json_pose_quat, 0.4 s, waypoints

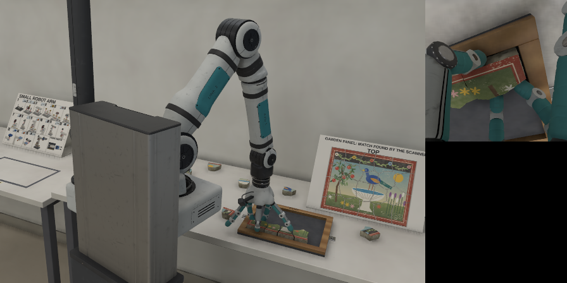R 422 -92 34, 2 -2 -100, 88 48 1, 45, tips 0 -31 146, 101 -33 139, 17 24 146, -18 25 147, -110 -35 131. Base. Camera -648 -639 746, 77 55 -33, 59 -80 5
{"arm": {"position": [0.422, -0.092, 0.034], "rotation": [0.011, 0.510, 0.860, -0.003], "gripper": 0.045, "thumb": [0.000, -0.031, 0.146], "index": [0.101, -0.033, 0.139], "middle": [0.017, 0.024, 0.146], "ring": [-0.018, 0.025, 0.147], "little": [-0.110, -0.035, 0.131]}, "base": [0.000, 0.000, 0.000]}

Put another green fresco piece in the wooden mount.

{"arm": {"gripper": 0.047, "thumb": [0.000, -0.032, 0.146], "index": [0.102, -0.033, 0.138], "middle": [0.018, 0.025, 0.146], "ring": [-0.018, 0.027, 0.147], "little": [-0.111, -0.035, 0.131]}, "base": [0.000, 0.000, 0.001]}
